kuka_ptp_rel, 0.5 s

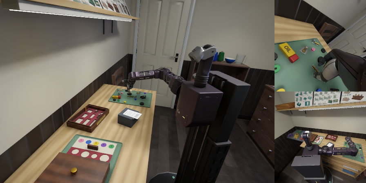R joints 100 100 -109 95 51 -82 93, 308 -615 78, -1 2 -100, -3 -100 -2, 12, tips 12 22 105, 13 57 106, 5 36 62, -8 34 56, -18 33 50. Torso joints 652. Base. Camera 583 670 669, -25 -88 -41, -97 23 8

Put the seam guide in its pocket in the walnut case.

PTP_REL {A1 -10.99, A2 7.89, A3 4.70, A4 3.85, A5 -0.18, A6 1.70, A7 9.26}
